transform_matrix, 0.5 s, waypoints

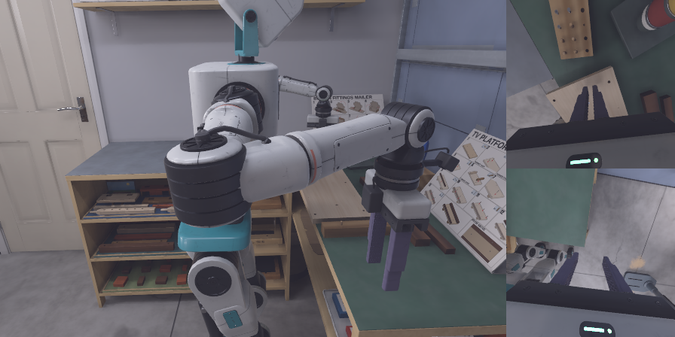R 299 -420 173, 0 1 -100, 2 -100 -1, 60. L 387 450 96, 0 -1 -100, 97 -23 0, 11. Base. Camera 71 -866 542, 1 93 -36, 100 -2 -2
right matrix: 1.000 0.016 0.004 0.299 0.016 -1.000 0.006 -0.420 0.004 -0.006 -1.000 0.173; gripper: 0.060
left matrix: 0.232 0.973 -0.004 0.387 0.973 -0.232 -0.008 0.450 -0.009 -0.002 -1.000 0.096; gripper: 0.011
base: 0.000 0.000 0.000

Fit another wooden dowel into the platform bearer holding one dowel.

right matrix: 1.000 0.016 0.003 0.299 0.016 -1.000 0.006 -0.420 0.004 -0.006 -1.000 0.173
left matrix: 0.232 0.973 0.000 0.401 0.973 -0.232 0.001 0.607 0.001 0.000 -1.000 0.073; gripper: 0.016
